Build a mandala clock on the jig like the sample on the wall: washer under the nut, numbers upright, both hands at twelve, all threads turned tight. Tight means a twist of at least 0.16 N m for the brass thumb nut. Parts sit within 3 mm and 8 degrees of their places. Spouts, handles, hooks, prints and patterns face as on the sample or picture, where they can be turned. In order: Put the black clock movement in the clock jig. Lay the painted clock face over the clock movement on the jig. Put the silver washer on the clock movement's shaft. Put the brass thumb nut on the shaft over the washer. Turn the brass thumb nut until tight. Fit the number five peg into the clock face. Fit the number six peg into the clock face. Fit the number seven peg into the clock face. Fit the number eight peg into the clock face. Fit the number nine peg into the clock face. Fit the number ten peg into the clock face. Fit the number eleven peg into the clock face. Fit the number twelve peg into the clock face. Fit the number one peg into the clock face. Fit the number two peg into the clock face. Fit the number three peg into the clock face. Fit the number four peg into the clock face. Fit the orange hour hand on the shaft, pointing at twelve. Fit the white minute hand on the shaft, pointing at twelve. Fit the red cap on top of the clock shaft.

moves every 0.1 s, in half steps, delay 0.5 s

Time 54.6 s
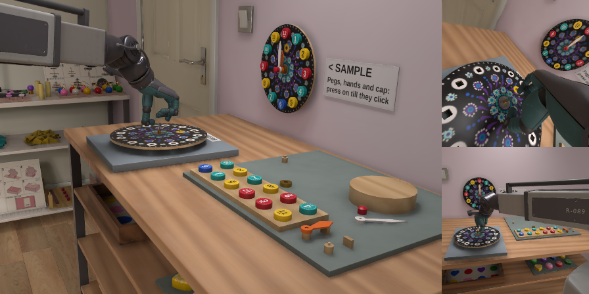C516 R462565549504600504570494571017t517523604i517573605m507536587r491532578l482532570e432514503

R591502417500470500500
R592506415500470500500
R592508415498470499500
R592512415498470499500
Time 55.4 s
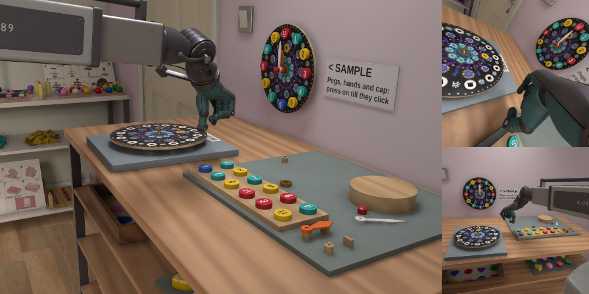C516 R497562517501600505537495593017t517523604i517573605m506536587r491532578l482532571e470511472

R585530421498472499500
R568528437498478499500
R548526457498484499500
R524520480
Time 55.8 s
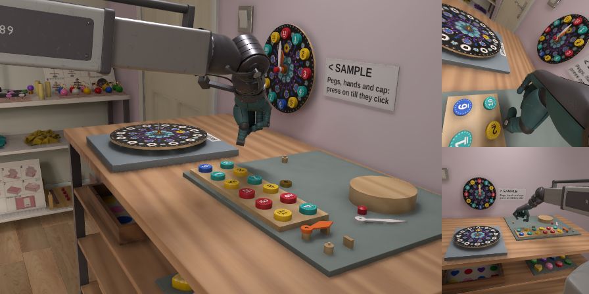C516 R516565499500600504517496599017t517523604i517573605m506536587r491532578l482532571e493514457

R508514492
hold
R502502501500500500500
hold
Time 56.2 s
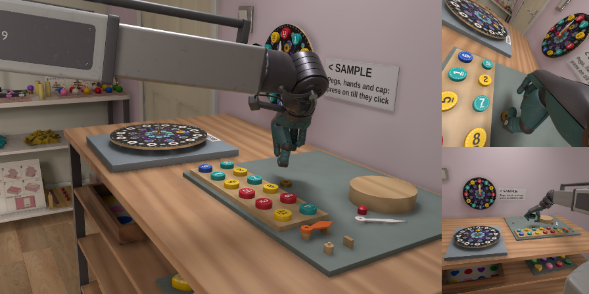C516 R534572482500600504495496600017t517523604i517573605m506536587r491532578l482532571e518520444

hold
hold
hold
hold
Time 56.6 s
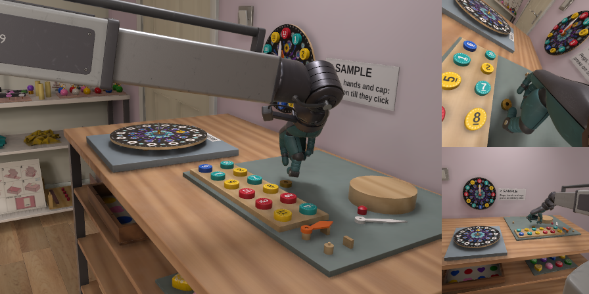C516 R536574480500600503493497600017t517523604i517573605m506536587r491532578l482532571e519522443

hold
R500500500
hold
R499500502
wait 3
R501504498
R501510498
R500520500
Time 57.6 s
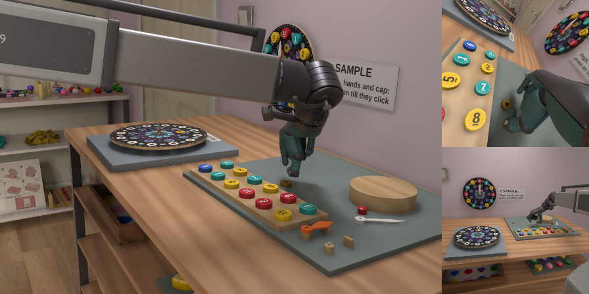C516 R536574481500600504493496600017t517523604i517573605m506536587r491532578l482532571e519522443

R500526500
R500530500
R500528500
R500522500
R500516500
